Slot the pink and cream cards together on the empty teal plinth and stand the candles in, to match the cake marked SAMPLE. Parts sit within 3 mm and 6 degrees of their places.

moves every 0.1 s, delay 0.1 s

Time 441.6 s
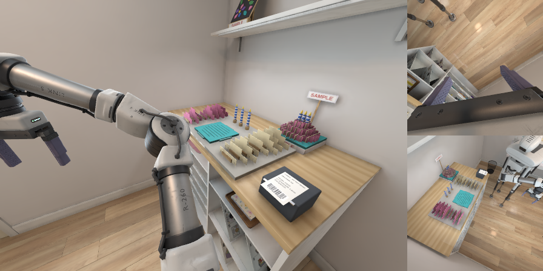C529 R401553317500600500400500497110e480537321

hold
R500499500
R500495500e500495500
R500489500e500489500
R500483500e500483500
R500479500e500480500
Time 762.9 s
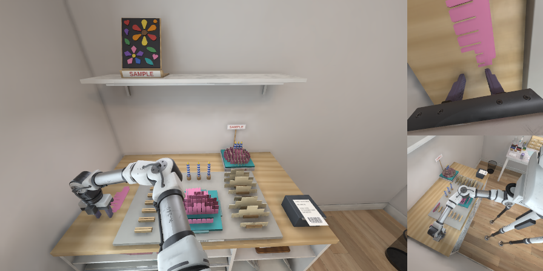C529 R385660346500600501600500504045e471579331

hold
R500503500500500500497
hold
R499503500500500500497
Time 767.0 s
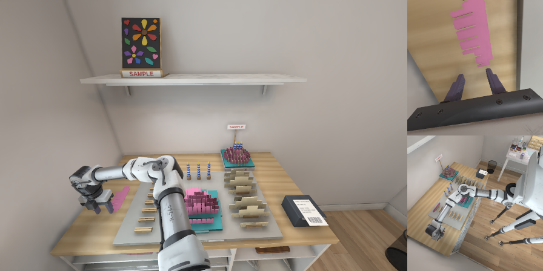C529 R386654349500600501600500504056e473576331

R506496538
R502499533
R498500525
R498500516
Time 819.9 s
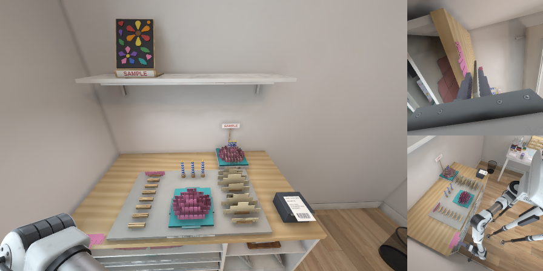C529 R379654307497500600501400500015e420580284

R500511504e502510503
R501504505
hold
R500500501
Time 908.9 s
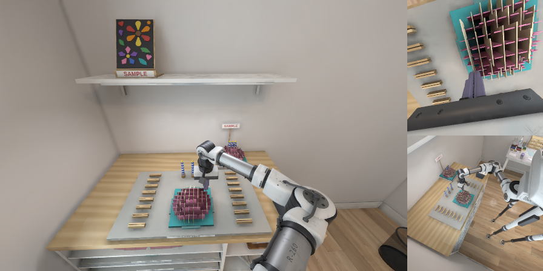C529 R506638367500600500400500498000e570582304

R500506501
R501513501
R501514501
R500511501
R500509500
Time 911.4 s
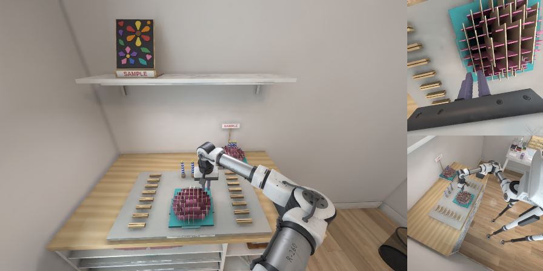C529 R506638368500600500400500498012e570582304

R500491500
hold
hold
hold
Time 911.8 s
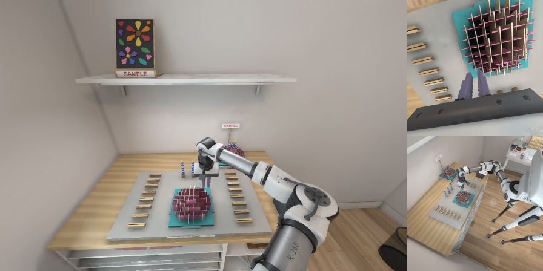C529 R506634368500600500400500498012e570579304

R500494500500500500514
R500487500
R499476503500502500500
R499469508500506500500
R498468517500516500500
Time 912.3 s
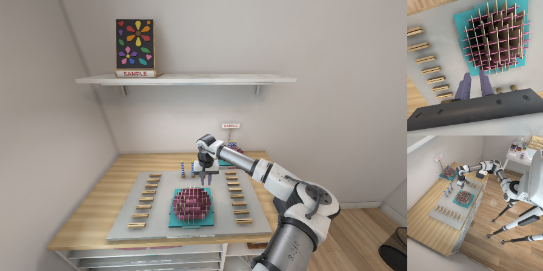C529 R506629368500600500400500499026e570577305

R497474525500526500500
R497483528500532500500
R497491528501534500500
R497496526501535500500
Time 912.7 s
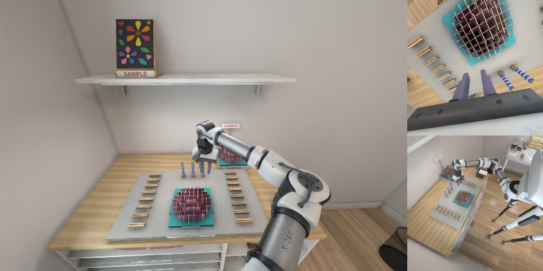C529 R505618377500600500405500531026e564570310

R497498524500535500500
R498499523500535500500
R498500524501535499500e484501512
R498501524501535499500
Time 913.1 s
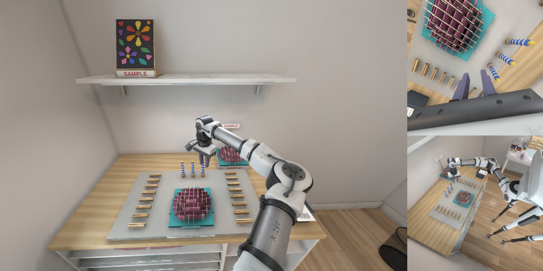C529 R504616387500600500432500573026e557568315

R497502525501534500500
R497502528501534500500
R497504529500532500500
R498506523500522500500
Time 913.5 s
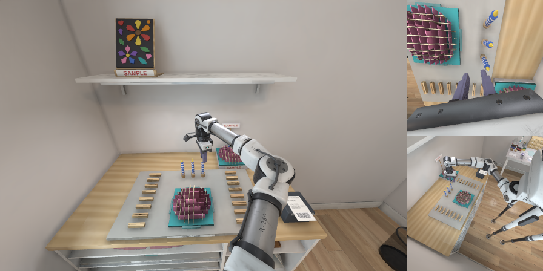C529 R503616398501600501475500597026e549568321

R499507514501512500500
R500504506501505500500
R500502502
hold
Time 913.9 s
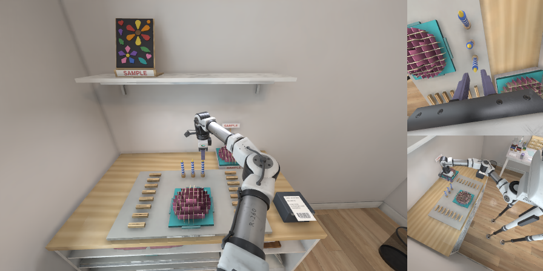C529 R502618405501600500498500600026e543569325

hold
R500506500
R500513500
R499524500
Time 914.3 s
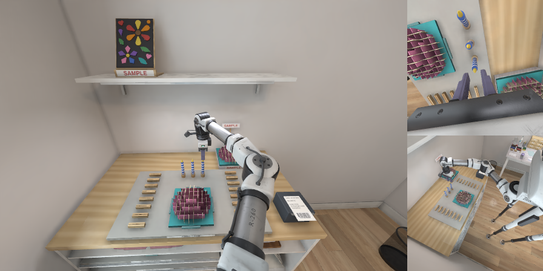C529 R502619405501600501498499600026e543569325

R499531500
R500528500
R500520500
R500509500
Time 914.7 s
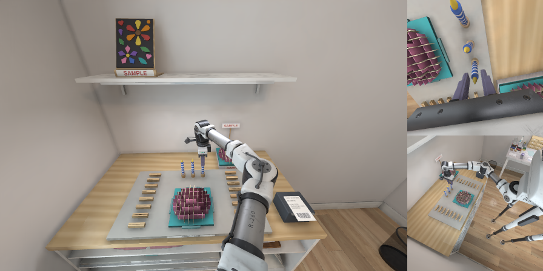C529 R502630405501600500497500600026e544574325

R500503500
R500500500
hold
R500500500500500500497
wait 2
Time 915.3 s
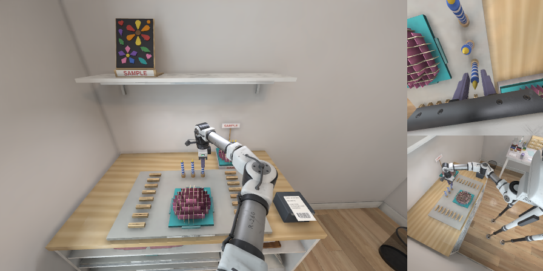C529 R502633405501600501498499600026e544576325

R500500500500500500497
hold
R500500500500500500497
hold
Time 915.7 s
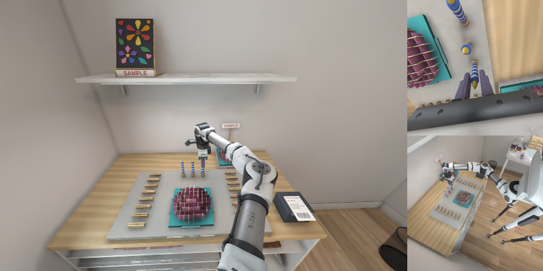C529 R502633405501600501498499600020e544576325

R499500500500500500497
hold
R500500500500500500497
hold
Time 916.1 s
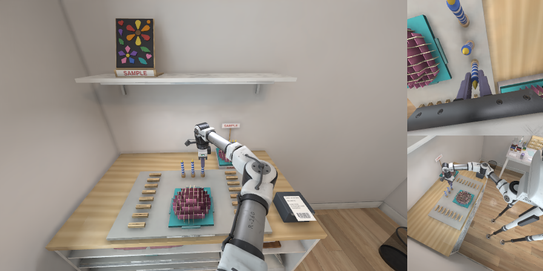C529 R502633405501600501498499600015e544576325

hold
R500499500
R500494500
R500486500
R499473499
R499462496
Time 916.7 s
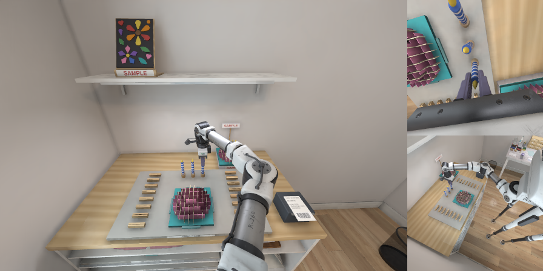C529 R502630405501600501498499600015e544574325

R498454489
R497453479
R494461466
R493472456
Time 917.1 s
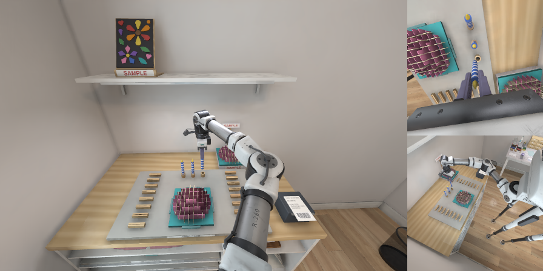C529 R501613400501600501497499600015e546565322

R492484449
R492492446
R491499444
R491502444
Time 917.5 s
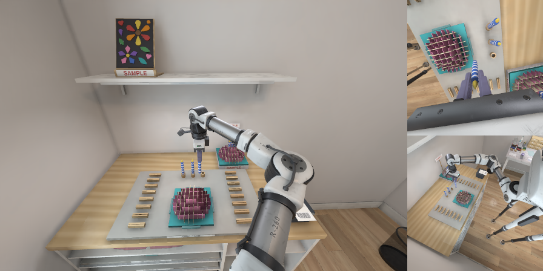C529 R498604380501600501497499600015e557560314

R492505448
R493506456e516505486
R495509471e510507492
R496510485
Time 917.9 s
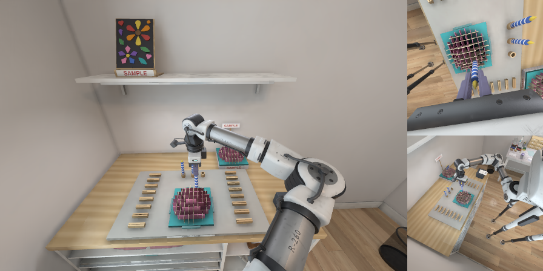C529 R494606360501600502497498600015e565560306

R498508495
hold
R500500500
hold
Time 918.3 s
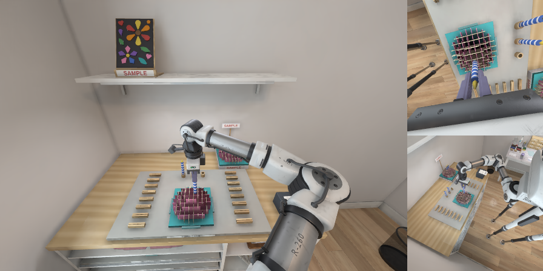C529 R493608356501600501498499600015e567561305

R500500500
R501502500
R501503500
R501505500
R500505500
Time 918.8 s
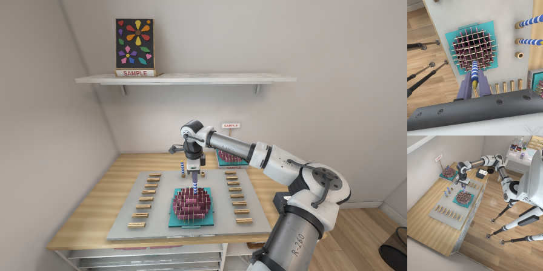C529 R494609356501600501498499600015e567562304

R500504500
hold
hold
hold
R500506500
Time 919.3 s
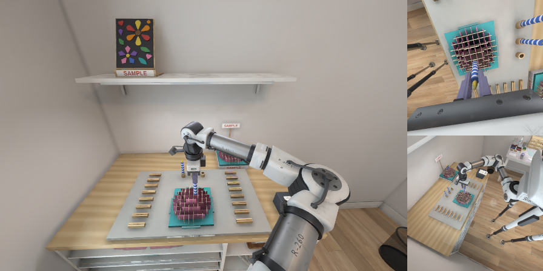C529 R494611356501600501498499600015e567562304

R500512500
R500521500
R500528500500500501500
R501532500
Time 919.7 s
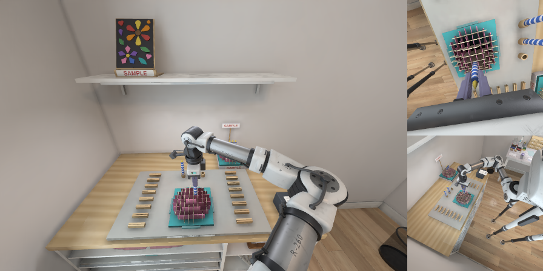C529 R494617356501600501497499600015e568564305

R501531501
R500525500
R499517500
R500508500
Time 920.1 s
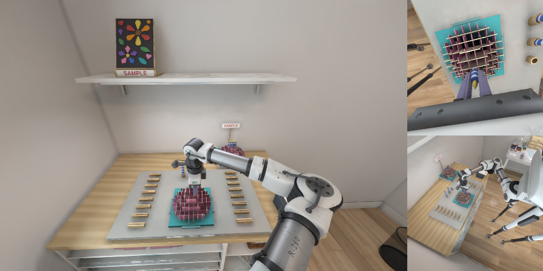C529 R494629356500600501498499600015e569571305

R500502500
hold
hold
R500500500500500500511
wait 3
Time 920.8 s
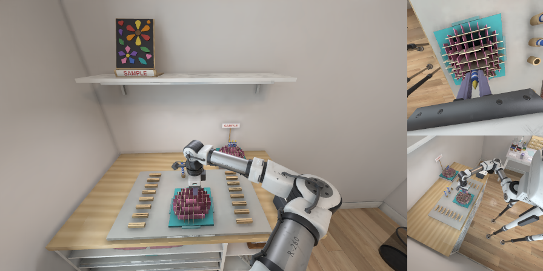C529 R494630356500600501498499600015e569572305

hold
hold
R500499500
R500493500
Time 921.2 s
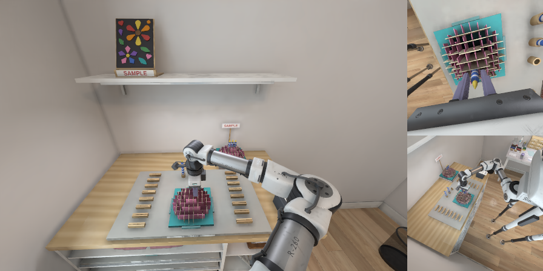C529 R494630356500600501498499600026e569572305

R500485500
R500479500
R500478500
R500479500
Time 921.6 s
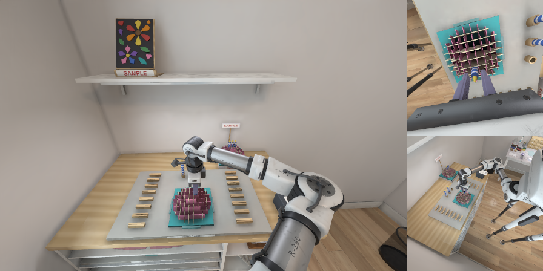C529 R494625356500600501498499600026e568569305

R500481500
R500484502
R499488505
R497489517
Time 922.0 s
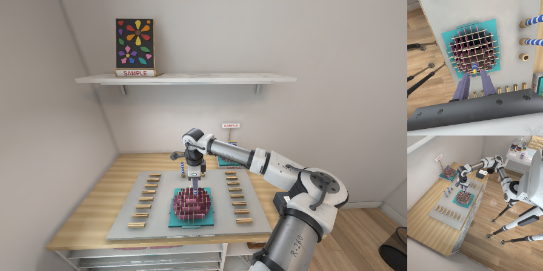C529 R494617356500600501497499600026e568565305

R495490530
R494492542
R493496548
R492498551
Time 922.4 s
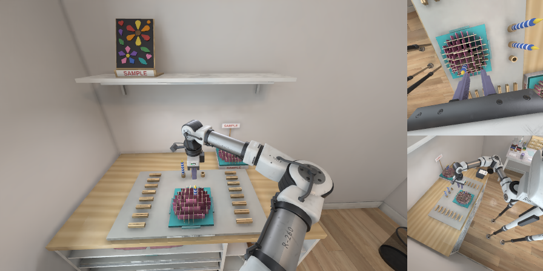C529 R492612367500600500497500600026e562563310

R492500552
R493503553501500499500
R493506552
R494511545
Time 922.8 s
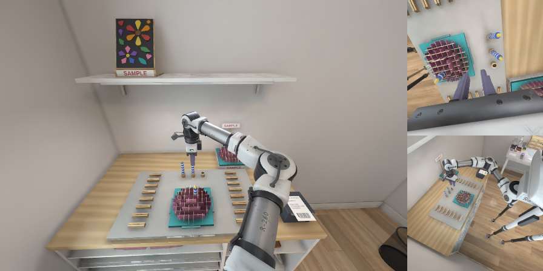C529 R489612388500600500498500600026e548564321

R495514537
R497515523
R499513511
R500508503
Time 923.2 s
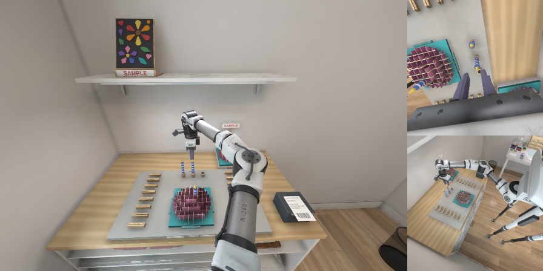C529 R487617403500600500498500600026e535567328

hold
hold
hold
R501506501
R501514500
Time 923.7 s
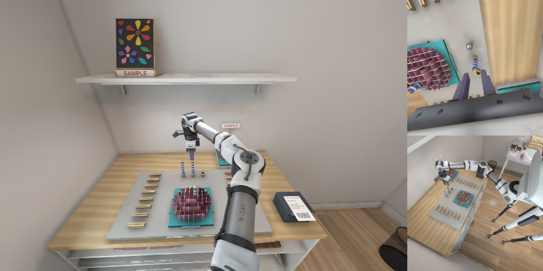C529 R487619404501600501498499600026e535568328

R501525500
R500531500
R500528500
R500519500
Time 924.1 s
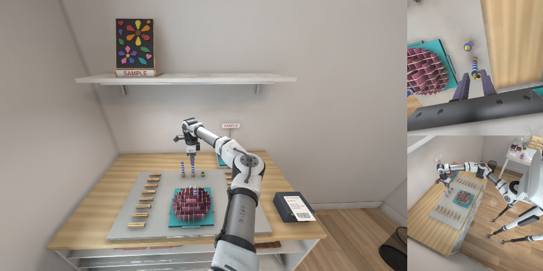C529 R487628404501600501498499600026e536572328

R500509500
hold
hold
R500500500500500500497
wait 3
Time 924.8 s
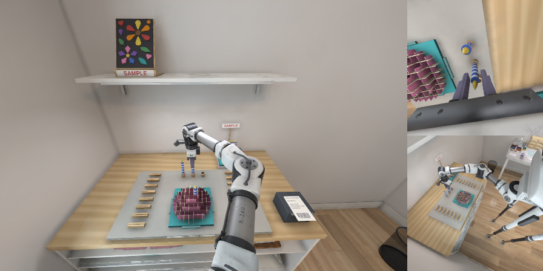C529 R487633404501600501498499600026e536575329

hold
R500500500500500500497
hold
R500500500500500500497
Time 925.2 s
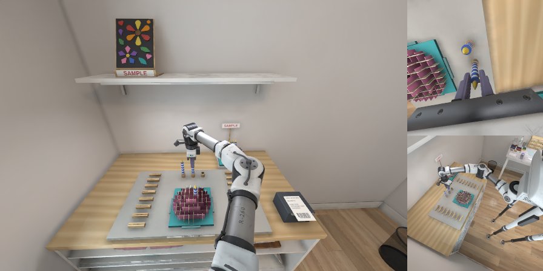C529 R487633404501600501498499600020e536575329

hold
R500500500500500500497
hold
R500500500500500500497
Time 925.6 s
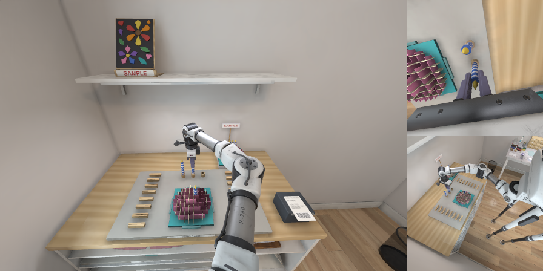C529 R487633404501600501498499600015e536575329

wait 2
R500499500
R500494500
R500486500
R500472500
R500459499
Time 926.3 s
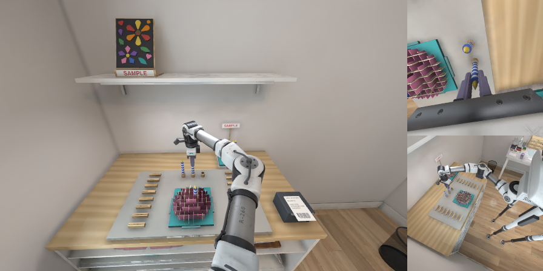C529 R487629404501600501498499600015e536574328

R500450495
R500447490
R500447482
R501451474
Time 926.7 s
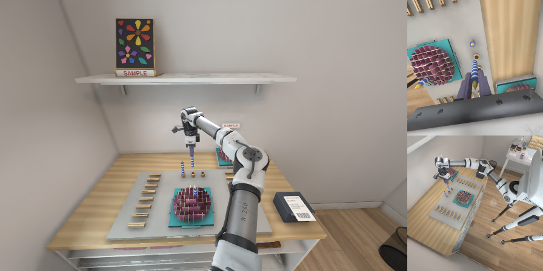C529 R487608401501600501498499600015e536564327

R502461463
R502471454
R502484447e532492479
R502493444
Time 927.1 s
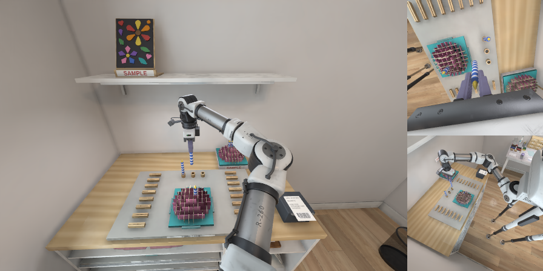C529 R488593385501600502498499600015e545555320

R502499444
R502502447
R502509457
R502517468
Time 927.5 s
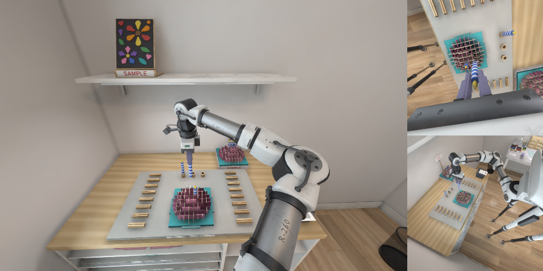C529 R488593363501600502497498600015e557553311

R501529481
R500536490
R500531496
R500521498499500500500
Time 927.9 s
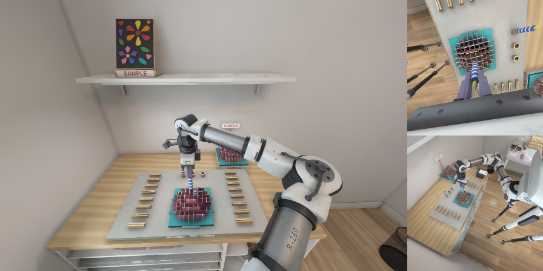C529 R489605356501600501497499600015e563558307

R500510499
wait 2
R500500500
R500502500
R500504501
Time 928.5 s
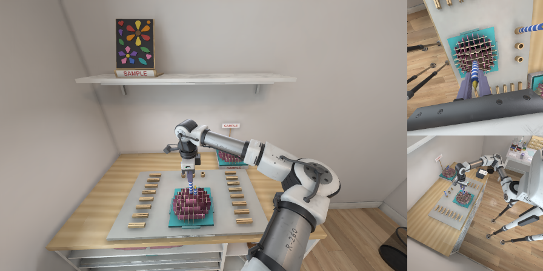C529 R489609356501600500498500600015e564560307

R500505501
R500505500
hold
R500501500
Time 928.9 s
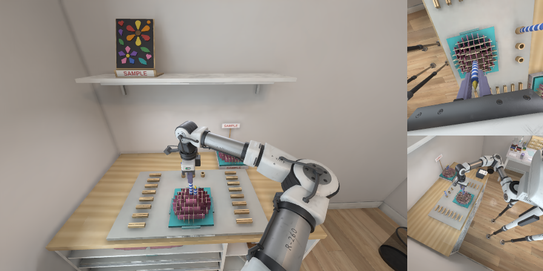C529 R489611356501600500497500600015e564561308

hold
hold
R499506500
R500512500
R500521500
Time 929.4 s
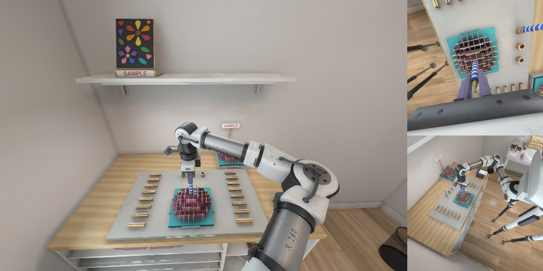C529 R489612356501600500498500600015e564562308

R500528500
R500533499
R500532500
R500525500
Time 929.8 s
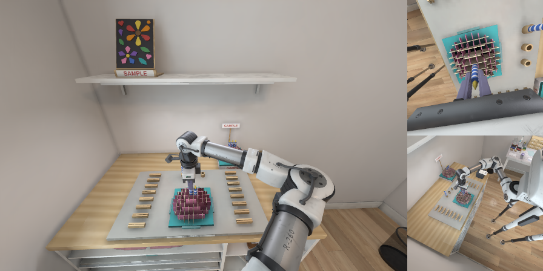C529 R489622356501600500497500600015e565567308

R500516500
R500508499
hold
R500500500
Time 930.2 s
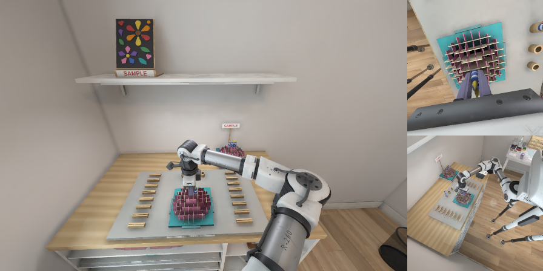C529 R489630356501600500497500600015e565571309

hold
R500500500500500500511
hold
hold
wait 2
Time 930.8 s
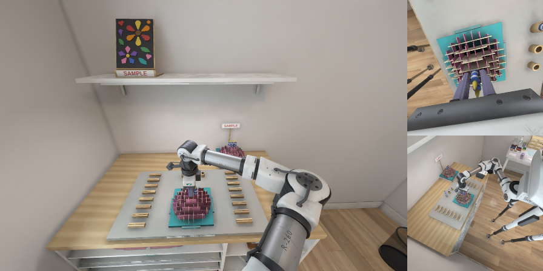C529 R489630356501600500498500600026e565571309

hold
R500498500
R500492500
R500486501
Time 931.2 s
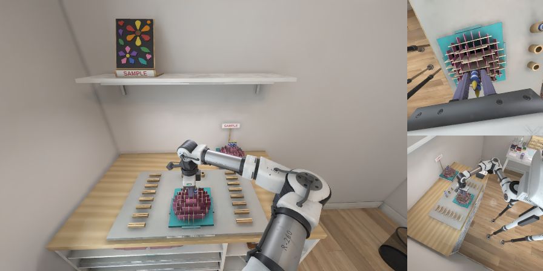C529 R489630356501600500497500600026e565570309

R500480500
R500477500
R500478500
R500482501
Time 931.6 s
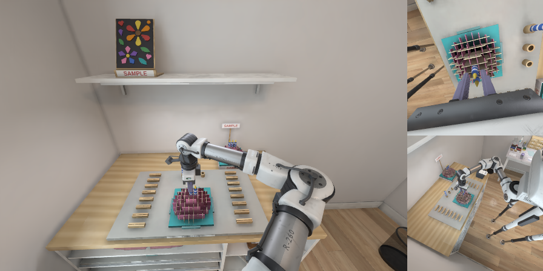C529 R489621356501600500497500600026e565567308

R499485502
R498487505
R494489516
R489490530
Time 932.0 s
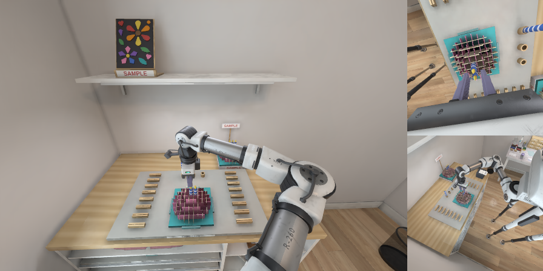C529 R488615357501600500498500600026e564563308

R485493542
R483496548
R483498550501500500500
R483499551
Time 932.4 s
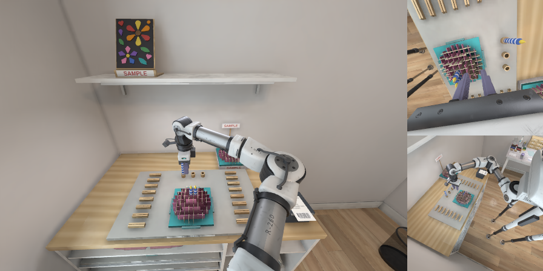C529 R482612375501600500497500600026e553562317

R482502552
R482506551
R484511545
R488515536
